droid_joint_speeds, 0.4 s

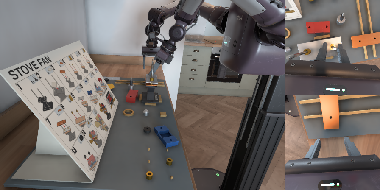R joints 125 52 -133 110 -70 14 -127, 455 -281 93, 0 0 -100, 100 -1 0, 62. L joints 118 11 -110 115 -64 -8 -2, 454 -34 134, 44 -12 -89, -26 -96 0, 26. Torso joints 776. Base. Camera 499 789 381, 0 -91 -40, -100 -2 5

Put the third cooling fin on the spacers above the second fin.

[-0.10, -0.12, 0.07, 0.03, 0.05, -0.03, 0.16, 0.44, 0.04, 0.04, 0.04, 0.09, -0.04, 0.03, 0.05, 0.76, 0.000, 0.000, 0.000, 0.000]
